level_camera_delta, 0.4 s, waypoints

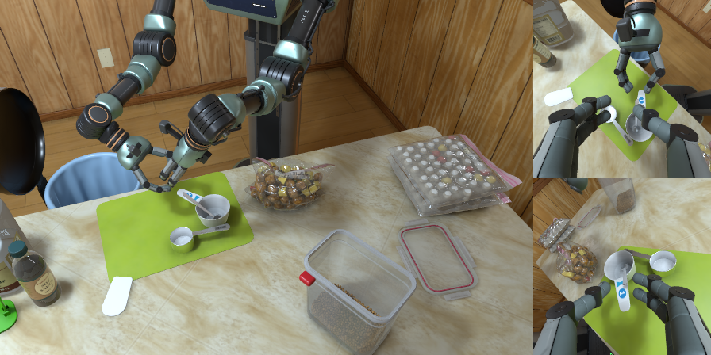R -250 834 827, 74 62 -25, -57 39 -72, 30, tips 0 -24 146, 12 23 147, -12 23 147. L -210 732 757, -45 85 26, 45 -4 89, 30, tips 0 24 145, 12 -23 147, -12 -23 147. Camera 974, 0 71 71, 100 0 0

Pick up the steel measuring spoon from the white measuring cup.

R500513499500500500499i500500500m500500500 L500513500500500500499t500500500i500501500m500500500
